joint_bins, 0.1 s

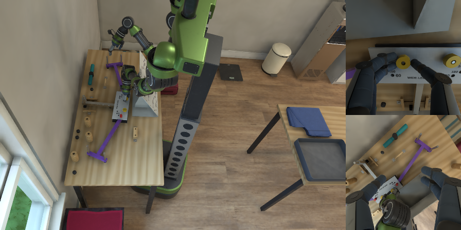R joints 18 1 127 41 -107 105, 482 -287 1163, 25 -11 -96, -34 -94 2, 71, tips 0 -45 146, 12 44 147, -12 43 147. L joints -57 27 40 -18 -103 -26, 353 -138 867, 0 -1 -100, -9 100 -1, 27, tips 0 23 145, 12 -21 147, -12 -20 147. Torso joints 832. Base. Camera -8 1052 2446, 0 -59 -81, -97 -20 15

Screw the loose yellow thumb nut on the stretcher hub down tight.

128 128 128 128 128 128 145 128 128 128 128 128 128 128 128 128 131 130 124 143 126 151 74 128 128 128 128 128 128 128 128 128 128 128 128 128
